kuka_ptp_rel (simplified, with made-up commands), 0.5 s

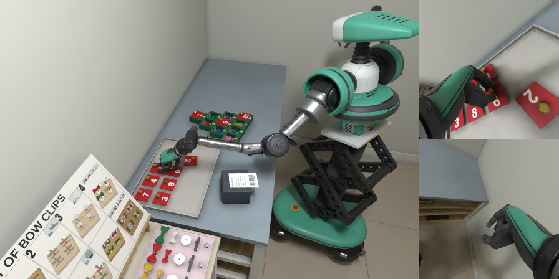R joints 19 61 43 132 77 -114 22, 364 -385 305, 0 0 -100, 100 -1 0, 10, tips 15 29 124, 15 65 126, 6 44 74, -10 40 66, -22 39 59. L joints 3 57 45 60 51 -63 -11, 353 793 32, 0 -1 -100, -77 -63 1, 9, tips 15 -34 124, 24 -57 125, 6 -58 125, -10 -40 61, -21 -39 56. Torso joints 189. Base. Camera -447 1177 928, 61 -46 -64, -60 -80 0

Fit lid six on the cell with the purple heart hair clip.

R: PTP_REL {A1 -0.02, A2 -0.04, A3 0.05, A4 0.00, A5 -0.01, A6 -0.02, A7 -0.04}
R: GRIP(10.8)
L: PTP_REL {A1 -0.74, A2 0.88, A3 1.52, A4 1.70, A5 -0.06, A6 -2.23, A7 0.93}
L: GRIP(0.0)
L: SET_thumb({thumb_x -0.2, thumb_y 0.8, thumb_z 1.4})
L: SET_middle({middle_x 0.1, middle_y -0.9, middle_z 0.3})
L: SET_ring({ring_x 0.1, ring_y -0.4, ring_z -2.2})
L: SET_little({little_x -0.6, little_y -1.1, little_z -2.3})
